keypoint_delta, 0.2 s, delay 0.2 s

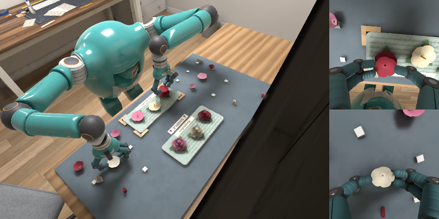R -239 690 330, 1 100 1, 87 -2 50, 40, tips 0 -32 129, 12 26 131, -12 26 130. L -52 657 675, 1 100 2, -63 3 -78, 35, tips 0 28 130, 12 -24 130, -12 -24 131. Base. Camera 715, -6 77 64, 100 7 0

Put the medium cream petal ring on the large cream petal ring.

R500500500505500503495500497t500504500i500498500m500498500 L500510500503499504497500497t500498499i500502499m500501500 B500500500
